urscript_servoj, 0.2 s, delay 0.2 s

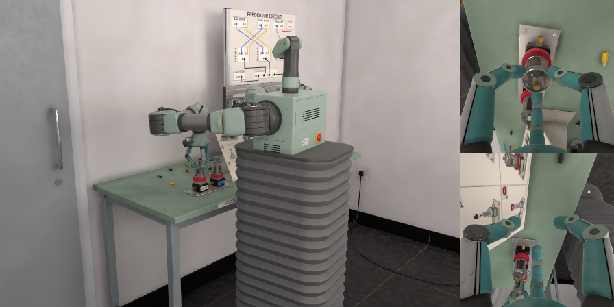R joints 95 62 -91 130 -123 111 62, 375 -278 174, 0 0 -100, -86 50 0, 53, tips 0 -34 147, 30 17 147, -30 17 146. L joints 85 19 -88 105 -131 111 80, 450 34 126, 0 0 -100, 86 50 0, 35, tips 0 25 146, 23 -13 146, -22 -13 146. Torso joints 384. Base. Camera -776 1480 632, 57 -79 -23, -81 -59 0
servoj([1.6526, 1.0765, -1.5819, 2.2691, -2.1389, 1.9422, 1.0876]) # right
rq_move(160) # right
set_thumb([0.000, -0.034, 0.147]) # right
set_index([0.030, 0.017, 0.147]) # right
set_middle([-0.030, 0.017, 0.146]) # right
servoj([1.4902, 0.3399, -1.5418, 1.8344, -2.2812, 1.9418, 1.3882]) # left
rq_move(192) # left
set_thumb([0.000, 0.025, 0.146]) # left
set_index([0.023, -0.013, 0.146]) # left
set_middle([-0.022, -0.013, 0.146]) # left
set_torso([0.384])
set_base([0.000, 0.000, 0.0000])

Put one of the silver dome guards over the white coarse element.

set_index([0.030, 0.018, 0.147]) # right
set_middle([-0.030, 0.017, 0.147]) # right
servoj([1.4763, 0.3404, -1.5487, 1.8337, -2.2921, 1.9307, 1.3924]) # left
rq_move(219) # left
set_thumb([0.000, 0.006, 0.137]) # left
set_index([0.000, 0.001, 0.133]) # left
set_middle([0.001, 0.002, 0.133]) # left
set_base([0.000, 0.000, 0.0001])
